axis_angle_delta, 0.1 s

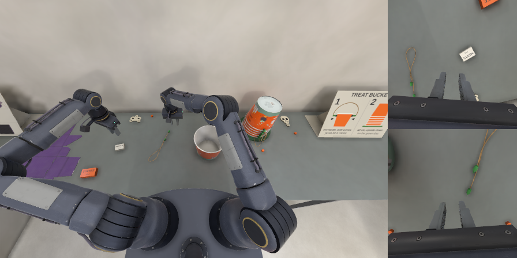R 567 119 106, 4 0 -100, 0 100 0, 25. L 443 404 192, 0 0 -100, 39 92 0, 25. Base. Head 0 54. Camera 46 2 776, 58 0 -81, 0 -100 0

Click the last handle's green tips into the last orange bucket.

right position: 0.7 1.9 -2.6; rotation: -0.01 0.11 -0.99 10.1
left position: 0.0 0.0 0.0; rotation: 0.01 -0.23 -0.97 0.1
head: 0.1 0.0
